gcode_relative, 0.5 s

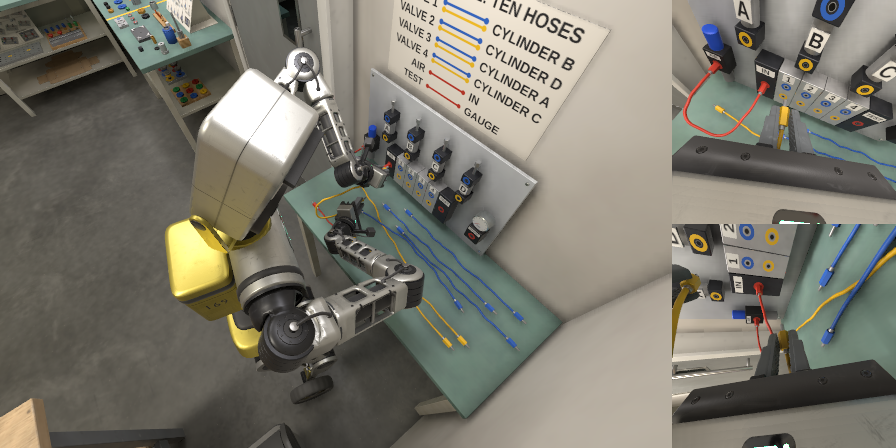R 382 206 99, 68 68 -28, 5 -42 -90, 14. L 462 214 218, 70 36 -62, 45 -89 -1, 14. Base. Camera 110 -379 986, 16 51 -84, 93 -37 -5

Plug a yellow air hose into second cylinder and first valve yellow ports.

T1 G91 G1 X99.2 Y26.1 Z-0.8 A3.5 B0.3 C3.5 S0.0
T2 G91 G1 X35.5 Y8.9 Z9.5 A0.0 B-0.2 C-10.8 S0.0
